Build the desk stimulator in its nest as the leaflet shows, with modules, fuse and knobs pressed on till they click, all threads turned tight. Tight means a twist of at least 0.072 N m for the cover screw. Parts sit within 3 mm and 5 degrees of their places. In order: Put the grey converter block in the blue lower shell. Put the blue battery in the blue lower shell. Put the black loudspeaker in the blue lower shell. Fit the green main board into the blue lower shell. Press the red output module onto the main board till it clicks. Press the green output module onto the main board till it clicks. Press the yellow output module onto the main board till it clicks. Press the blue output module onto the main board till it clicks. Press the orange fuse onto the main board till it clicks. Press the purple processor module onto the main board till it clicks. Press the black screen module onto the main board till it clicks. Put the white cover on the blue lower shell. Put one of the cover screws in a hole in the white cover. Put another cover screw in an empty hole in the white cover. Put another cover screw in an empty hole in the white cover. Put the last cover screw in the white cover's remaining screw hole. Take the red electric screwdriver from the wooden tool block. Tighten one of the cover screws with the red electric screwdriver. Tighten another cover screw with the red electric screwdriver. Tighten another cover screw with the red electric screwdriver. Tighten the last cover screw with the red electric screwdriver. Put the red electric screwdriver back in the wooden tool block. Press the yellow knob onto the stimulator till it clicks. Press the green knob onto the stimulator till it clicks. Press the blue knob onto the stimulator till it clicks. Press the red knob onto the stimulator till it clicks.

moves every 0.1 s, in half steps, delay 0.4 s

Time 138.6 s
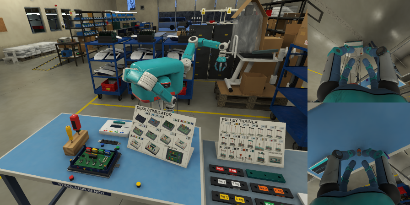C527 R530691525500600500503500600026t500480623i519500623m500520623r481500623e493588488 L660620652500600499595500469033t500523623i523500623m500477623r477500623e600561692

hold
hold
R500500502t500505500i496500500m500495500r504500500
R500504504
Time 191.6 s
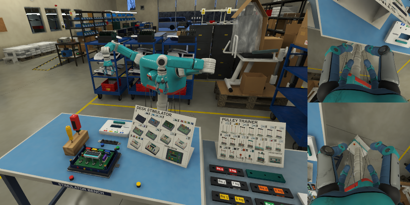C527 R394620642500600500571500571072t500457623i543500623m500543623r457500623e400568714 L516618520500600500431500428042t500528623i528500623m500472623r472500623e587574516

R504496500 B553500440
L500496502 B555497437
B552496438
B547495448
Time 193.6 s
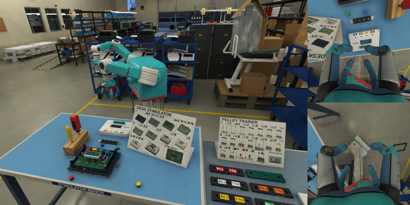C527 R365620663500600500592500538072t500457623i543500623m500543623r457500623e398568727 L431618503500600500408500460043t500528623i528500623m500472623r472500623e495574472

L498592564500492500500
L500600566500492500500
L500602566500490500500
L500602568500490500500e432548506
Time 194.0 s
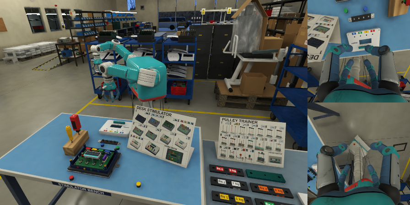C527 R365620663500600500592500538072t500457623i543500623m500543623r457500623e398568727 L430626508500600500409500459043t500528623i528500623m500472623r472500623e493575472

L500600568500490500500e429552510
L500592562500492500500e433556514
L501582556500494502500e439556520
L499564544500496502500
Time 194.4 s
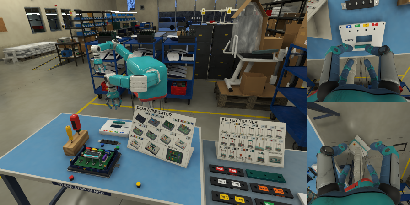C527 R365620663500600500592500538072t500457623i543500623m500543623r457500623e398568727 L430649523500600500412500452043t500528623i528500623m500472623r472500623e481583472

L500544532
L501522516500498500500
L502508506
hold
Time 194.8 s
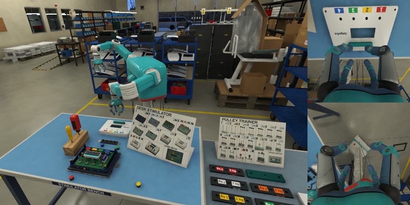C527 R365620663500600500592500538072t500457623i543500623m500543623r457500623e398568727 L430669536500600500415500448043t500528623i528500623m500472623r472500623e466595475

hold
hold
hold
hold
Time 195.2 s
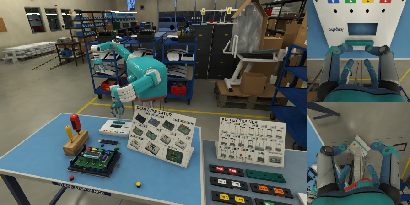C527 R365620663500600500592500538072t500457623i543500623m500543623r457500623e398569727 L430673539500600500415500447043t500528623i528500623m500472623r472500623e462601478

hold
L502496500
hold
L502498500
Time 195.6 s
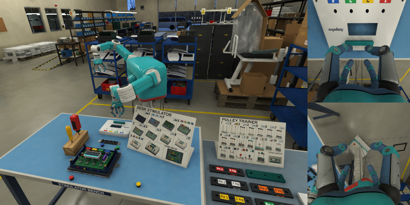C527 R365620663500600500592500538072t500457623i543500623m500543623r457500623e398569727 L430673539500600500415500447043t500528623i528500623m500472623r472500623e462601478

L502498500
L502502500
L500522498
L500544496
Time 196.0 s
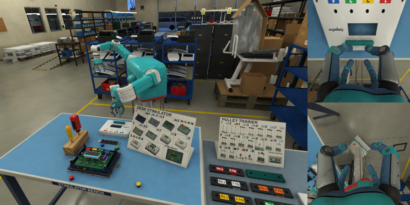C527 R365620663500600500592500538072t500457623i543500623m500543623r457500623e398569727 L430673539500600500415500447043t500528623i528500623m500472623r472500623e462601478

L500556496
L498558498502500502500
L500548498
L502534500
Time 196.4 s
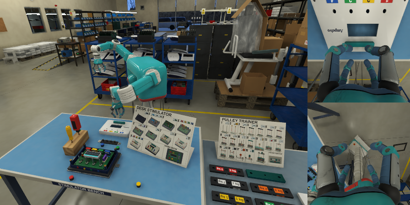C527 R365620663500600500592500538072t500457623i543500623m500543623r457500623e398569727 L430677538500600500416500447043t500528623i528500623m500472623r472500623e462602478

L502518502
L500506500
hold
L502498500
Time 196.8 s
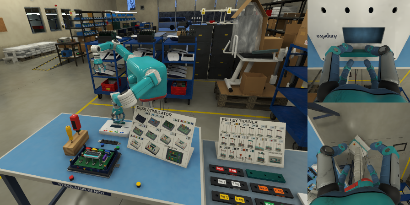C527 R365620663500600500592500538072t500457623i543500623m500543623r457500623e398569727 L429688538500600501416500446043t500528623i528500623m500472623r472500623e462610478

hold
hold
Lt500496500i497500500m500505500r504500500
Lt500488500i489500500m500513500r512500500
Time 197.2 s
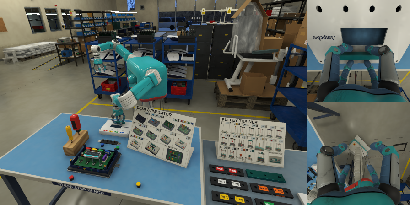C527 R365620663500600500592500538072t500457623i543500623m500543623r457500623e398569727 L429690538500600501415500447043t500528623i528500623m500472623r472500623e462612478

Li489500500r512500500
Lt500495500i490500500m500506499r506500500
Li495500500r503500500
Lt500492497i491500496m500513495r511500495
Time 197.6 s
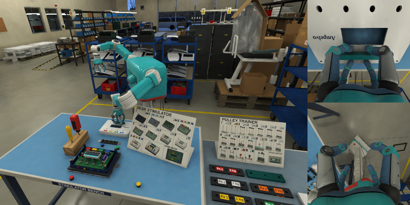C527 R365620663500600500592500538072t500457623i543500623m500543623r457500623e398569727 L429690538500600501416500446039t500526623i527500623m500474624r473500623e462612478

Lt500479489i474500484m500530482r529500482
Lt500470479i462500468m500541466r540500466
Lt500470478i462500466m500541464r540500465
Lt500473480i464500469m500539467r538500468
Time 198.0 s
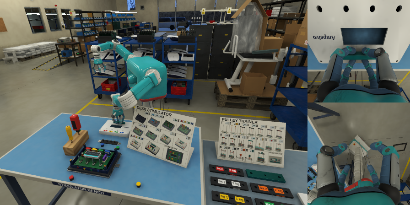C527 R365620663500600500592500538072t500457623i543500623m500543623r457500623e398569727 L429690538500600501416500446026t500519623i518500624m500481624r481500624e462612478

L500492498t500474481i464500470m500538468r537500469
L499470488t500474482i465500471m500538469r537500470e506470492
L496444472m500538468
L488432441
L483432415
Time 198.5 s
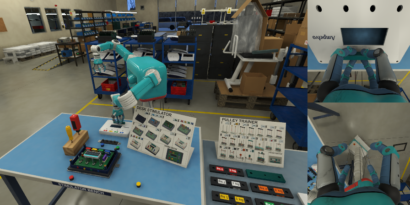C527 R365620663500600500592500538072t500457623i543500623m500543623r457500623e398569727 L429691538500600501416500446019t500516622i517500622m500484623r483500623e462612478

L480436399
L478440394
L478442394
L479444392
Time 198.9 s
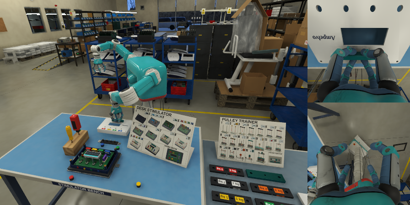C527 R365620663500600500592500538072t500457623i543500623m500543623r457500623e398568727 L428681531500600501416500446019t500516622i517500622m500484623r483500623e467603475

L479452388498498502500
L477460386
L477472384
L477482386e502498500
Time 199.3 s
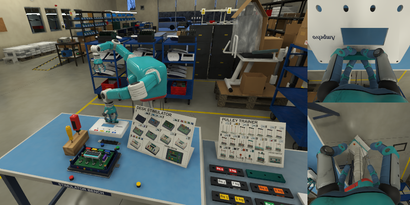C527 R365620663500600500592500538072t500457623i543500623m500543623r457500623e398568727 L423668508500600501416500446019t500516622i517500622m500484623r483500623e480593470

L481492393e490502501
L482498405e480506503
L486508427
L491512451
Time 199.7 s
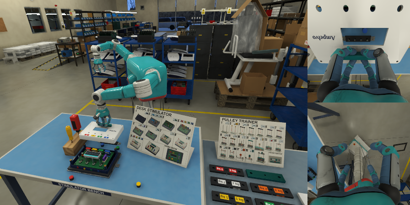C527 R365620663500600500592500538072t500457623i543500623m500543623r457500623e398568727 L418660483499600501416500446019t500516622i517500622m500484623r483500623e486590470

L495514476
L500514492
L502510500
hold
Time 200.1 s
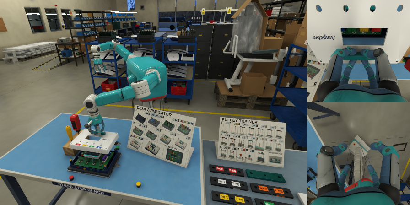C527 R365620663500600500592500538072t500457623i543500623m500543623r457500623e398569727 L413661463500600501416500446019t500516622i517500622m500484623r483500623e483591470

hold
L502496502
hold
hold
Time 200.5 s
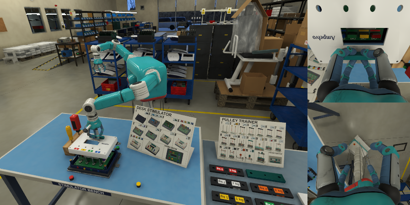C527 R365620663500600500592500538072t500457623i543500623m500543623r457500623e398568727 L413664459500600501416500446019t500516622i517500622m500484623r483500623e482594470

L498502474500500500500
L497508454502500498500
L498522466
L501532488
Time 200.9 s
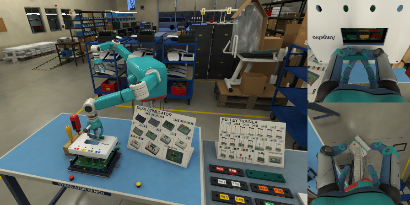C527 R365620663500600500592500538072t500457623i543500623m500543623r457500623e398568727 L413665459500600500416500446019t500516622i517500622m500484623r483500623e482594470

L502522500
L502506502t500475482i464500470m500538469
hold
hold
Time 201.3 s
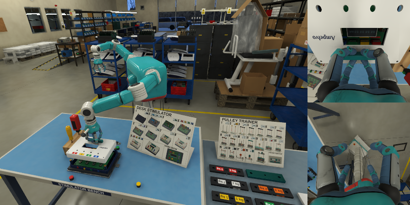C527 R365620663500600500592500538072t500457623i543500623m500543623r457500623e398568727 L412667453501600502416502446019t500516622i517500622m500484623r483500623e479596471

hold
L502498500500500500500
L502502500
L502506500t500474482i464500469m500538468r537500469
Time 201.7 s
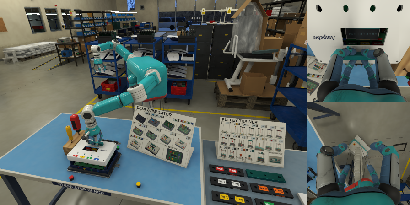C527 R365620663500600500592500538072t500457623i543500623m500543623r457500623e398568727 L412671453501600502416501446019t500516622i517500622m500484623r483500623e478598471

L502506500500500500500
L502506502
L502506502
L502506500
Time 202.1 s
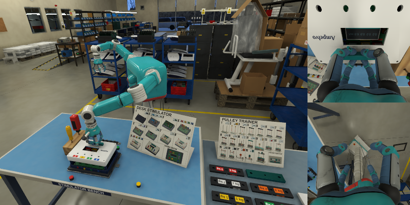C527 R365620663500600500592500538072t500457623i543500623m500543623r457500623e398568727 L412672453501600502416502446019t500516622i517500622m500484623r483500623e478598471

L502506500
L502506500
L502506500
L502506502
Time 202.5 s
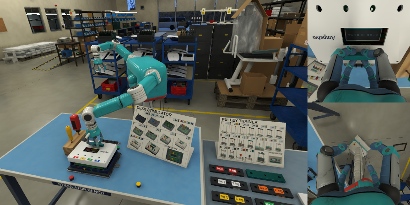C527 R365620663500600500592500538072t500457623i543500623m500543623r457500623e398568727 L412674453501600502416502446019t500516622i517500622m500484623r483500623e478600471

L502508502
L500508500
L500506500
L502504500
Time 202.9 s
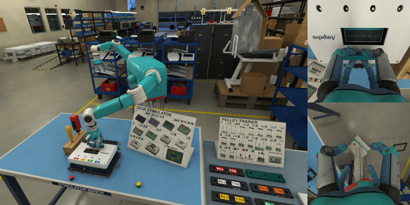C527 R365620663500600500592500538072t500457623i543500623m500543623r457500623e398568727 L412676453501600502416502446019t500516622i517500622m500484623r483500623e478601471

L502506500
L502506500
L502506500
L502506500
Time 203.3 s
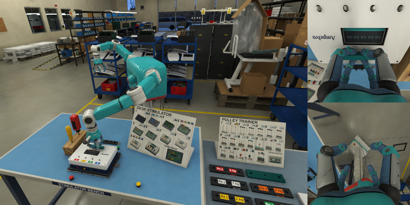C527 R365620663500600500592500538072t500457623i543500623m500543623r457500623e398568727 L412679453501600502416502446019t500516622i517500622m500484623r483500623e477602471

L502510500
L502514500
L500498500
Li463499468
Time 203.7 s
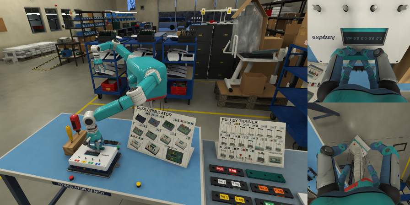C527 R365620663500600500592500538072t500457623i543500623m500543623r457500623e398568727 L412680453501600502416502446019t500516622i517500622m500483623r483500623e477603471

hold
L502498500
hold
hold
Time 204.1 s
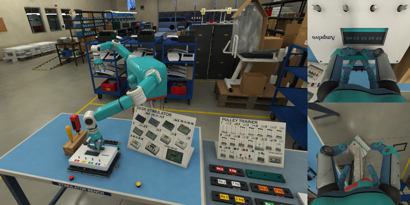C527 R365620663500600500592500538072t500457623i543500623m500543623r457500623e398569727 L412680453501600502416502446019t500516622i517500622m500483623r483500623e476603471

Lt500481489i471499480m499530480r529499481
Lt500494498i490500496m500510496r510500496
Lt500501500i501500500m500499500r499500500
Lt500502500i502500500m500498500r498500500
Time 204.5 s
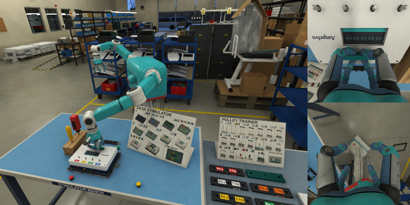C527 R365620663500600500592500538072t500457623i543500623m500543623r457500623e398568727 L412680453501600502416502446019t500516622i517500622m500483623r483500623e477603471

L502500500t500503499i503500499m500497499r497500499
Lt500504500i504500500m500495500r496500500
Lt500508500i508500500m500492500r493500500
Li508500501m500492500r492500500
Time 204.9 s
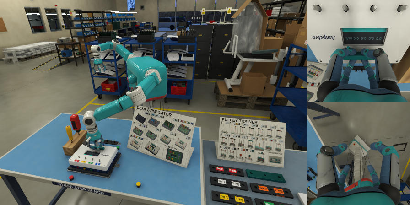C527 R365620663500600500592500538072t500457623i543500623m500543623r457500623e398568727 L412680453501600502416502446022t500517623i517500623m500482624r482500623e477603471

Li504500501m500496500r496500500
Lt500501500m500499500
L502492502
L502478502m500501500
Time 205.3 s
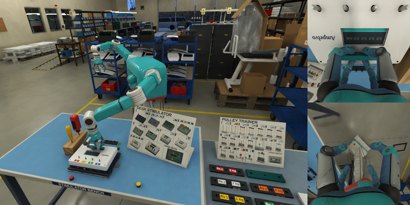C527 R365620663500600500592500538072t500457623i543500623m500543623r457500623e398568727 L412680453501600502416502446032t500522623i522500622m500477623r478500623e477603471

L502462500
L500452500
L500452500
L502470500
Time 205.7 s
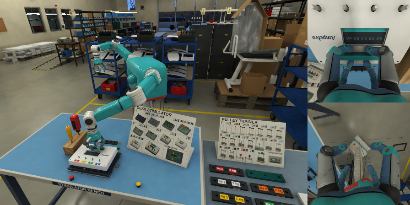C527 R365620663500600500592500538072t500457623i543500623m500543623r457500623e398568727 L412680453501600502416502446040t500526623i526500623m500473623r474500623e477603471

hold
hold
L506496504500502500500i498500500m500501500
L531490522500516500500t500492501i494500500m500509500r509500500
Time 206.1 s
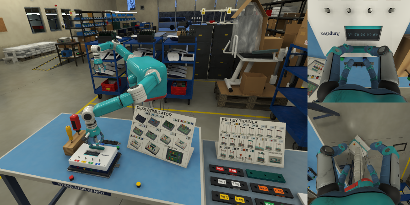C527 R365620663500600500592500538072t500457623i543500623m500543623r457500623e398568727 L412672453501600502416502446039t500526623i526500623m500474623r474500623e478599471

L564484540500534502500t500489501m500511500r511500500
L593478556500554502500i494500500m500505500
L610474567500570502500i494500500m500505500
L610474571500574502500t500497499i496500499m500504499r503500499
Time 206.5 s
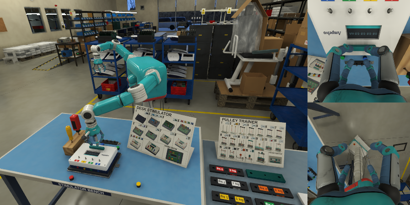C527 R365620663500600500592500538072t500457623i543500623m500543623r457500623e398568727 L413670453501600502416502446039t500526623i526500623m500474623r474500623e479598470

L602474566500570502500t500500499i496500500m500503500r501500500
L583480553500552500500
L562484538500532500500t500501500
L533492520
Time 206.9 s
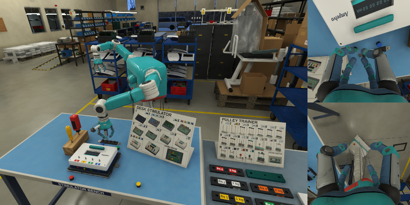C527 R365620663500600500592500538072t500457623i543500623m500543623r457500623e398568727 L431666464500600501402500481020t500516624i519500624m500482623r484500623e499591468

L512496507
hold
hold
B500500499
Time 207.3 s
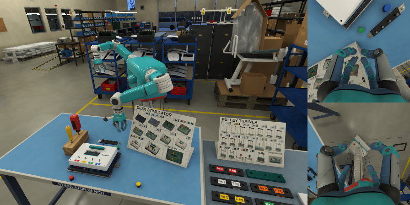C527 R365620663500600500592500538072t500457623i543500623m500543623r457500623e398568727 L449662476499600500402499521017t500515623i516500624m500485623r484500623e516583471

L500498500500502500500 B503500490
B509500473
L496498500 B514499456
R496500502 L494498502 B517499444
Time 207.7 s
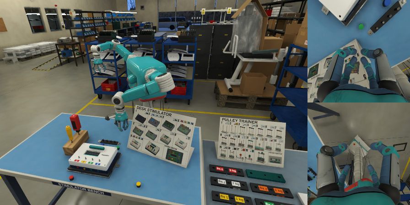C527 R365620663500600500592500538072t500457623i543500623m500543623r457500623e398568727 L450662476500600500402500522017t500516623i515500624m500485623r484500623e517583472

B518498440
B517497447
B513495462
B509494481
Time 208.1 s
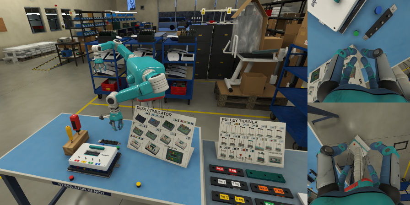C527 R366620669500600500595500532072t500457623i543500623m500543623r457500623e403568731 L438662478500600500404499529017t500516623i515500624m500485623r484500623e504583468

hold
R504496498 L506498498
hold
hold
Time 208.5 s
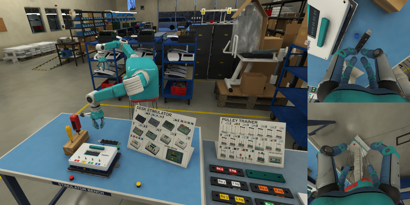C527 R370620685500600500599500515072t500457623i543500623m500543623r457500623e418569739 L408662484500600500411500545017t500516623i515500624m500485623r484500623e473583463

hold
L500498500
hold
hold
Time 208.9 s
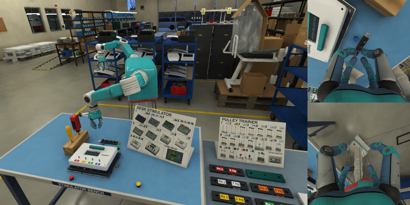C527 R370620685500600500599500515072t500457623i543500623m500543623r457500623e417568739 L407662484500600500411500546017t500516623i515500624m500485623r484500623e470583462

hold
hold
L524524505500518500500 B500500500
L549550513500538500500
